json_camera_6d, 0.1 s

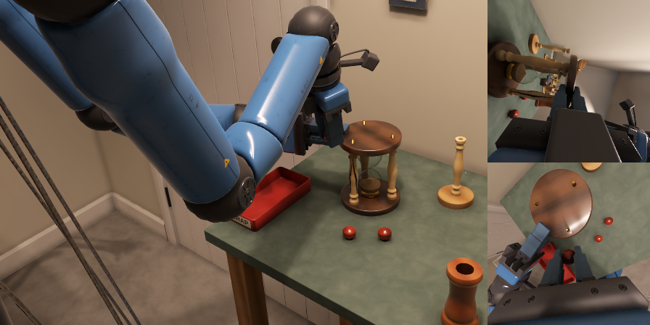R 160 -51 1068, 23 71 67, 40 56 -73, 23. L 193 -55 1142, 89 14 -43, -12 -84 -52, 13. Base. Camera 718, -12 -84 -52
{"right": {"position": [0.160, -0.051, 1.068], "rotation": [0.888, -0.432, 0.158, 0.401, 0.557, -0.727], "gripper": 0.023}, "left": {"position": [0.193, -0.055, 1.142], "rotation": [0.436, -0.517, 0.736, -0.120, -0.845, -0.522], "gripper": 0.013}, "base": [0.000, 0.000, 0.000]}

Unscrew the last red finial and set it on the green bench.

{"right": {"position": [0.152, -0.022, 1.071], "rotation": [0.939, -0.341, 0.053, 0.259, 0.597, -0.759], "gripper": 0.000}, "left": {"position": [0.193, -0.055, 1.142], "rotation": [0.437, -0.515, 0.737, -0.120, -0.846, -0.520], "gripper": 0.000}, "base": [0.000, 0.000, 0.000]}
